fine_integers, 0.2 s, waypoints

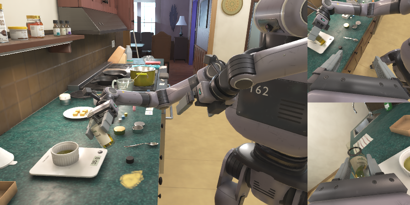R 552 -356 147, 66 72 -24, 56 -67 -49, 48. L 344 -138 230, -20 -70 -69, -89 42 -17, 94. Camera 858 239 468, -64 -70 -33, -74 67 2
55187,-35595,14747,-19760,-2964,-12215,4832,34417,-13813,23047,12430,-21139,7308,9400

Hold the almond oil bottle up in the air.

52725,-33201,15482,-20016,-5441,-13299,3906,35881,-15369,19496,13905,-18651,8242,9400
